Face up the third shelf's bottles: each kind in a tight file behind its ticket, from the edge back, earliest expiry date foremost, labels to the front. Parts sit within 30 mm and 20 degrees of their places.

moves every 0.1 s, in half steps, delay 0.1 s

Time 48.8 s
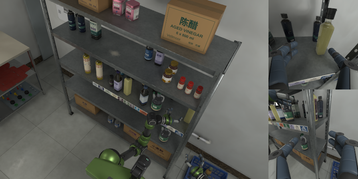C547 R637859425503509600600500497083t500449646i512550647m488550647e618932355 L611828497570527566569500427085t500551646i512450647m488450647e542895457

L559498506
L531498503
L513498501
hold
hold
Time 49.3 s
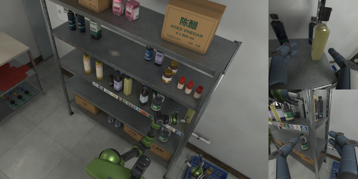C547 R637859425503509600600500497083t500449646i512550647m488550647e618932355 L619828498570526566569500427085t500551646i512450647m488450647e546894454

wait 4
L494498499
hold
hold
hold
L506498501
L516498502
L534498504
L547500505
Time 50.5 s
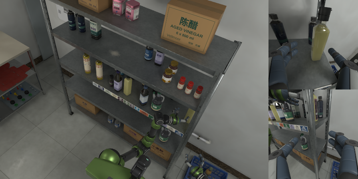C547 R637859425503509600600500497083t500449646i512550647m488550647e618932355 L620828498570526566569500427085t500551646i512450647m488450647e546893454

L556498509
L557500513
L551498519
L544498524
L535498527
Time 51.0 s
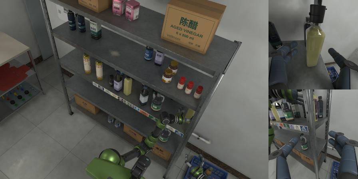C547 R637859425503509600600500497083t500449646i512550647m488550647e618932355 L632828500570526566569500427085t500551646i512450647m488450647e550890452

L530498528
L526498528
L524498525
L518498519
L510498512
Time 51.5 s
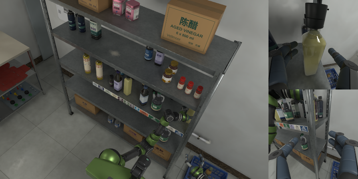C547 R637859425503509600600500497083t500449646i512550647m488550647e618932355 L639828506570526566569500427085t500551646i512450647m488450647e551886453

L504498507
hold
hold
Lt500497500i500503500m500504500
Lt500496500i500504500
Lm500505500
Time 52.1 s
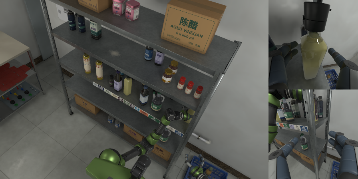C547 R637859425503509600600500497083t500449646i512550647m488550647e618932355 L641828508570526566569500427084t500551646i512450647m488450647e552884454

Lt500496500i500504500m500505500
Lt500496500i500504500m500505500
Lt500496500i500504500m500505500
Lt500496500i500504500m500505500
Lt500496500i500504500m500505500
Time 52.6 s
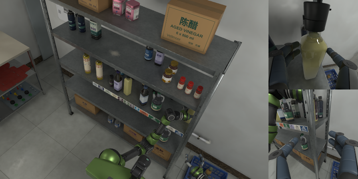C547 R637859425503509600600500497083t500449646i512550647m488550647e618932355 L641828508570526566569500427071t500545646i512456647m488457647e552884454

Lt500496500i500505500m500505500
Lt500496500i500505500m500505500
Lt500495500i500505500m500499500
Lt500495500i500499500m500499500
Lt500495500
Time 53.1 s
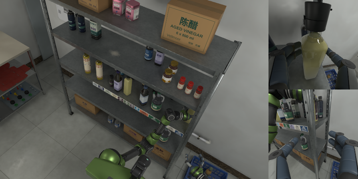C547 R637859425503509600600500497083t500449646i512550647m488550647e618932355 L641828508570526566569500427061t500538646i512461647m488461647e551884454

Lt500495500
Lt500495500
Lt500498500
Lt500485496i500512498m500512498
Lt500471489i500525495m500525495
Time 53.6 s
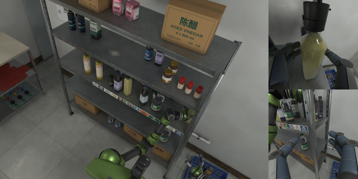C547 R637859425503509600600500497083t500449646i512550647m488550647e618932355 L641828508570526566569500427058t500534646i512458647m488459647e552884454

Lt500461482i500534491m500534491
L496492501
L496486501t500463483i500535490m500535490
L494478499i500535491
L496468498501498497500
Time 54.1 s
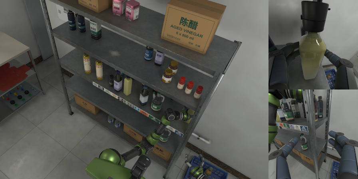C547 R637859425503509600600500497083t500449646i512550647m488550647e618932355 L641828508570526566569500427052t500530644i512460646m488461646e552884454

L495466496
L495470496
L493478497
hold
hold
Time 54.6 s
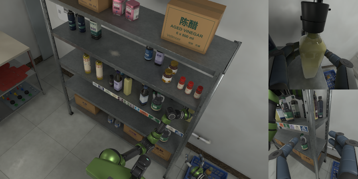C547 R637859425503509600600500497083t500449646i512550647m488550647e619932355 L641823508570526567569500428052t500530644i512460646m488461646e553881454

L496494498
hold
hold
hold
L489494491
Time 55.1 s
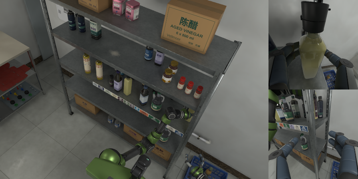C547 R637859425503509600600500497083t500449646i512550647m488550647e618932355 L641823508570526567569500428052t500530644i512460646m488461646e553880455

L479494483
L462494468
L446496459
L424494454
L405494457
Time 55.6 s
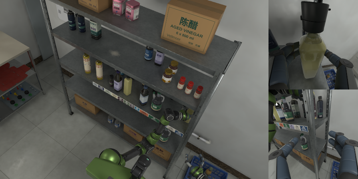C547 R637859425503509600600500497083t500449646i512550647m488550647e618932355 L637823504570526567569500428052t500530644i512460646m488461646e552884454

L384494466501500502500
L370496473
L361496479
L358496481
L358494481
